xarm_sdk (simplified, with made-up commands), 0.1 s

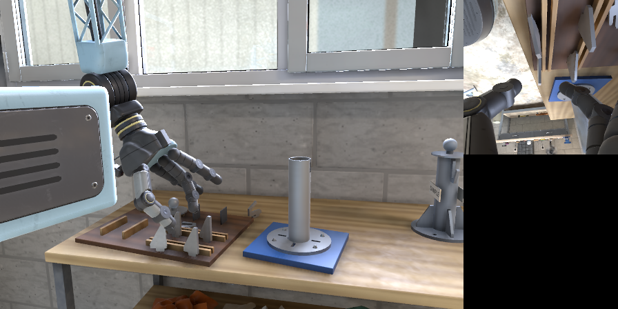R 524 174 103, 16 -49 -86, 98 17 9, 58, tips 0 -42 176, 30 125 157, 0 40 178, -30 124 157. Camera 28 -321 340, 79 58 -18, 59 -81 -2
arm.set_servo_cartesian([524.1, 174.4, 103.3, 174.1, 30.4, 96.8])
arm.set_gripper_position(324)
arm.move_thumb(0.0, -41.7, 175.8)
arm.move_index(30.3, 124.6, 157.1)
arm.move_middle(0.0, 39.6, 178.1)
arm.move_ring(-30.3, 124.4, 157.0)

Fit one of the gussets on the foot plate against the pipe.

arm.set_servo_cartesian([522.5, 175.1, 99.7, 174.1, 30.1, 96.8])
arm.move_thumb(0.0, -42.1, 175.4)
arm.move_index(30.3, 124.4, 157.7)
arm.move_middle(0.0, 40.2, 178.0)
arm.move_ring(-30.3, 124.7, 156.8)
